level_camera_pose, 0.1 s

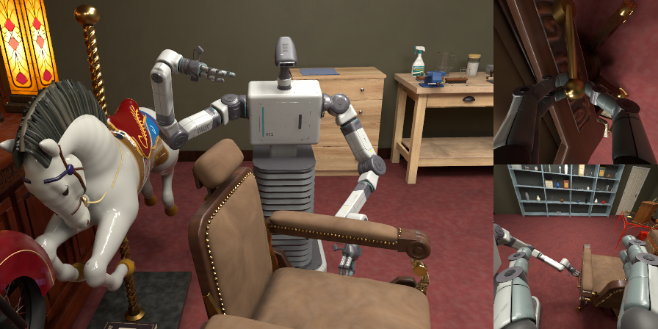R -84 290 1595, 95 20 -24, -22 -13 -97, 126, tips 0 -75 146, 12 74 147, -12 74 147. L 366 1076 1406, -28 75 -60, 51 65 56, 18, tips 0 18 145, 12 -16 146, -12 -18 146. Camera 1648, -1 38 93, 100 3 0
R479573649595520476478487403126t500500500i500500500m500500500 L591769601472575440551565556018t500500500i500500500m500500500

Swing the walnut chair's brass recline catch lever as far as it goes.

L588763603471574440563562547004t500477489i500515493m500517493
